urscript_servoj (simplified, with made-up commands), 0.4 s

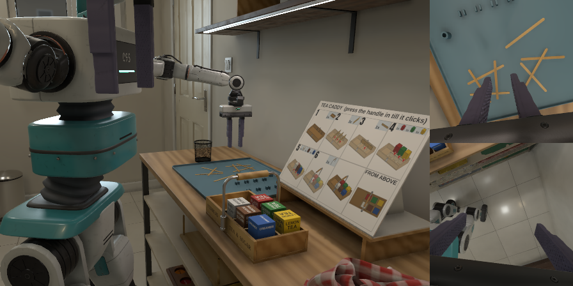R joints 165 74 -125 117 124 -115 45, 288 -359 417, 0 0 -100, 0 -100 0, 128. L joints 87 86 -98 81 92 -79 -72, 382 593 126, 0 -1 -100, -92 -39 0, 36. Torso joints 401. Base. Camera 454 -798 432, -11 97 -21, 99 11 1
right: servoj([2.8732, 1.2996, -2.1767, 2.0471, 2.1702, -2.0098, 0.7821])
right: rq_move(0)
left: servoj([1.5221, 1.5031, -1.7137, 1.4183, 1.6039, -1.3828, -1.2593])
left: rq_move(184)
set_torso([0.401])
set_base([0.000, 0.000, 0.0000])

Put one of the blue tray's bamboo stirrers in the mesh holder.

right: servoj([2.8695, 1.2971, -2.1704, 2.0443, 2.1723, -2.0125, 0.7832])
left: servoj([1.5210, 1.3523, -1.9192, 0.9402, 1.8070, -1.2465, -1.3647])
set_torso([0.400])
set_base([0.000, 0.000, 0.0001])
